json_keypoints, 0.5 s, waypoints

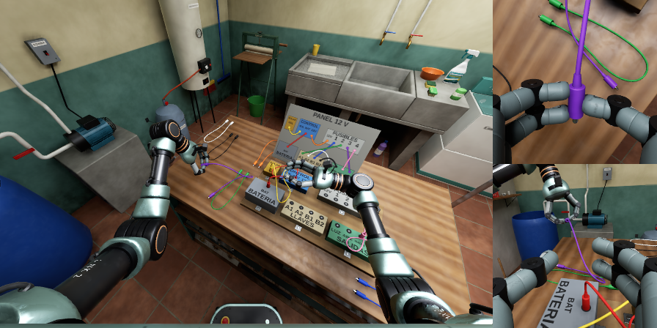R 557 -158 233, 31 95 -4, 95 -31 0, 32, tips 0 -25 145, 12 24 146, -12 24 147. L 637 174 173, 19 -36 -91, -98 2 -21, 8, tips 0 14 128, 12 -11 130, -12 -11 130. Base. Head 0 48. Camera 134 0 746, 67 0 -74, 0 -100 0
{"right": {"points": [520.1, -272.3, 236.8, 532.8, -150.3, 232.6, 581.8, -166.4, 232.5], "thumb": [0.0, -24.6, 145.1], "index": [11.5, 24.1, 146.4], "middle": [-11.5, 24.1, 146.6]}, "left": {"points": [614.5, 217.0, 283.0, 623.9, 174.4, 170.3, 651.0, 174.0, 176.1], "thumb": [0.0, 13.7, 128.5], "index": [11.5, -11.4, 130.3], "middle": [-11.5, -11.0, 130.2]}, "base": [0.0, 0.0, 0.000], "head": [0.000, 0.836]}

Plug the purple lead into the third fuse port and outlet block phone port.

{"right": {"points": [518.4, -273.2, 240.7, 531.1, -151.2, 236.5, 580.1, -167.2, 236.4], "index": [11.5, 24.4, 146.4], "middle": [-11.5, 24.2, 146.5]}, "left": {"points": [610.4, 232.0, 333.2, 633.9, 165.0, 235.9, 647.1, 155.6, 247.7], "thumb": [0.0, 1.6, 121.5], "index": [11.5, -0.8, 124.8], "middle": [-11.5, -0.4, 124.8]}, "base": [0.1, 0.2, 0.001]}
